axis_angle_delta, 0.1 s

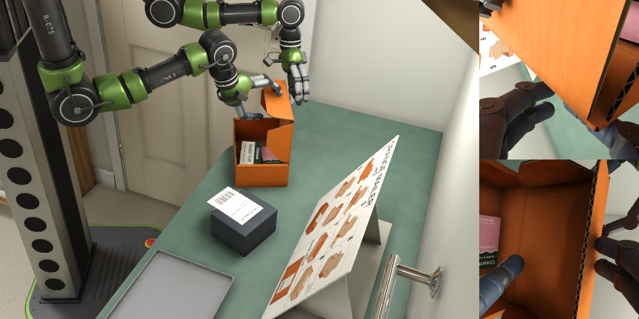R 539 -12 195, 74 34 -57, 52 24 82, 65, tips 0 -41 145, 12 41 147, -12 40 146. L 634 42 180, 17 -75 -64, -15 63 -77, 6, tips 0 13 146, 12 -11 147, -12 -11 147. Base. Camera 437 -1145 908, 2 78 -62, 100 -1 2

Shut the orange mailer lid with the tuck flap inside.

right position: -0.3 0.2 -0.1; rotation: -0.16 0.58 -0.80 0.6; gripper: 6.4; thumb: 0.0 0.0 0.0; index: 0.0 0.0 0.0; middle: 0.0 0.0 0.0
left position: -0.3 0.1 0.0; rotation: 0.00 0.06 -1.00 0.5; gripper: 0.7; thumb: 0.0 0.1 0.0; index: 0.0 0.0 0.0; middle: 0.0 0.0 0.0
base: 0.0 0.0 0.0
